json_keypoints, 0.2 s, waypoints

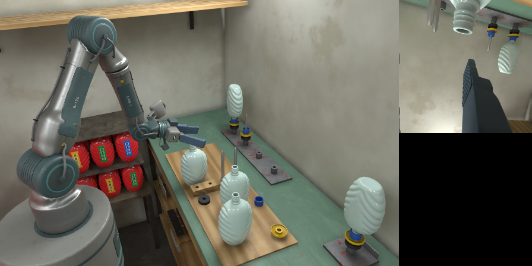R 560 226 266, 94 10 -32, -7 99 11, 90. Base. Camera 202 -811 867, 30 82 -49, 93 -36 -5
{"arm": {"points": [446.6, 213.3, 304.4, 563.6, 171.2, 260.1, 555.5, 280.2, 271.6]}, "base": [0.0, 0.0, 0.000]}

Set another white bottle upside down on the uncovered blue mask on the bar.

{"arm": {"points": [395.7, 211.7, 266.9, 515.9, 168.4, 233.7, 508.4, 277.4, 246.8]}, "base": [0.0, -0.2, 0.000]}
